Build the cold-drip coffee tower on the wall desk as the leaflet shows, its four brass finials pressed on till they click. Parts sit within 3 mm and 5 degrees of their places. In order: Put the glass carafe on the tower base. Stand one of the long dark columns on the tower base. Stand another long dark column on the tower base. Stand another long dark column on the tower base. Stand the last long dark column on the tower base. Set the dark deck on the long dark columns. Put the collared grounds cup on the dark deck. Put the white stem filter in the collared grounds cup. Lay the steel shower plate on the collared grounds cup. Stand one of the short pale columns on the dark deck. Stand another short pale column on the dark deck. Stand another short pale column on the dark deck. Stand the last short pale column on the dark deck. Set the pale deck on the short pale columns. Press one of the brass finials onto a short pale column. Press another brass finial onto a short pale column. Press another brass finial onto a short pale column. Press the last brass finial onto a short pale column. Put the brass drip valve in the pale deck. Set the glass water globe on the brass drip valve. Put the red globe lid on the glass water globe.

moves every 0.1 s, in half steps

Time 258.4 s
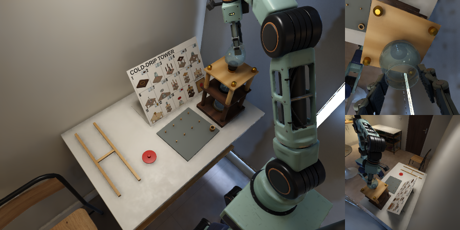C552 R565628434534594491526500597057e562565355

R500508500
R500508500
R500508500
R498504501
R500504500
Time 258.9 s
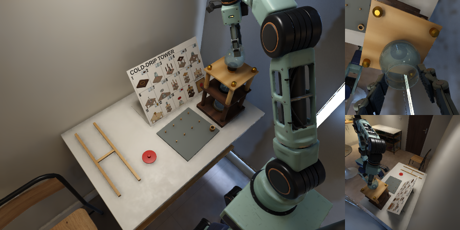C552 R565630434534594491526500597057e561565355

R500504500
R500504500
R500504500
R500506500
R500500500
hold
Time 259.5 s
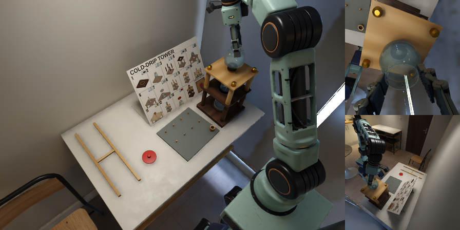C552 R565631434534594491526500597057e561564355

hold
hold
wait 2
R500500500500500500516
hold
hold
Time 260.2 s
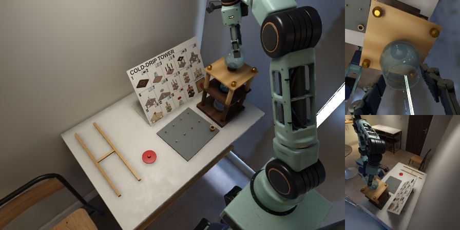C552 R565631434534594491526500597072e561564355

hold
hold
R500494500
R500484500
R500474500
R500468500
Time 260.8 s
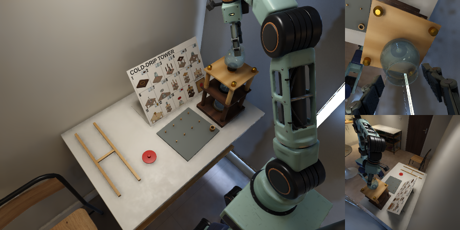C552 R565628434534594491526500597073e562564355

R493466492501502502500
R481468486
R463478472502502504500
R446492457502504506461
R434508445502506506500
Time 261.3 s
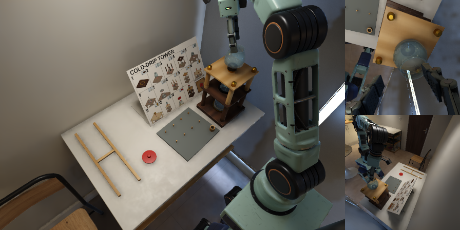C552 R557621428531595492528499596072e561562350

R424520440502504506500
R421532439500504506500
R423538438501506508500
R424546440501506508500
R425550442503506507500
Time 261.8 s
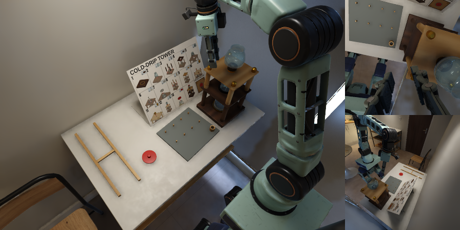C552 R537630412525597493532499595034e560557339

R427554443503506507500
R430556444501504508500
R430560444501504508500
R433562447501506508500
R435564447501506508500
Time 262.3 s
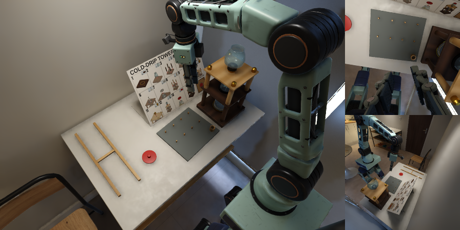C552 R517646396519598494537499593034e557556334

R437566450503504507500
R437568452503504507500
R437570450503506507500
R439574451501506508500
R440574453501504508500
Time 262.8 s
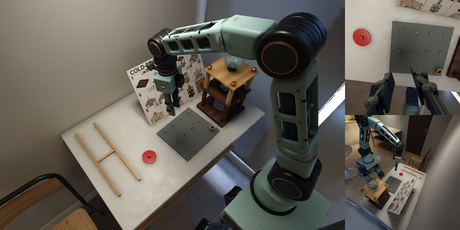C552 R500665383513599496542499591034e550558333

R442576454503504507500
R443578456504506509500
R446578457504506509500
R448580458501504508500
R449584460501504508500
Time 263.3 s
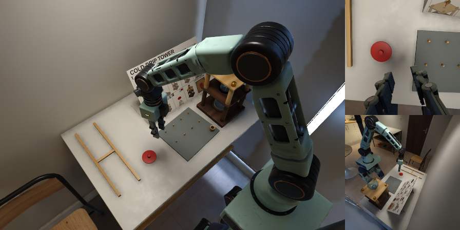C552 R485687371506600498546499589034e539563334

R453586463503506507500
R459580467503506507500
R465572473503504507500
R479556485502502506500
R490542491502502504500
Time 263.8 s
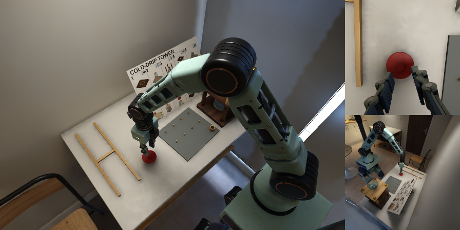C552 R475708363501600500550500587034e527572335

R496524495
hold
R500500500
hold
hold
R500508500
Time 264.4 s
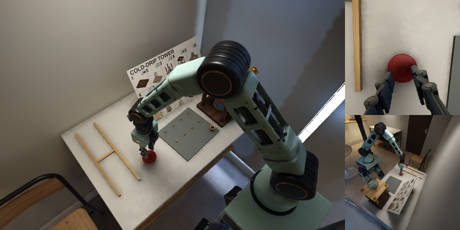C552 R475711362500600500550500586034e525574336

R500518500
R500528500498500501500
R500532500
R500528500
R500520500
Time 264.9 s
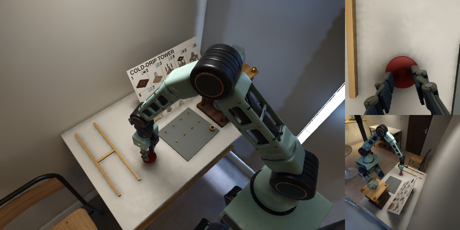C552 R475718362500600499550501586034e522578338

R500514500
R500508500
hold
R500500500
hold
hold
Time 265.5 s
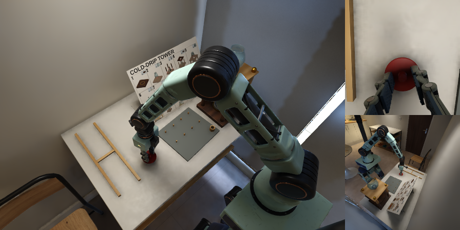C552 R475720362500600500550501586034e521579339

R500500500500500500490
R500500500500500500473
hold
hold
hold
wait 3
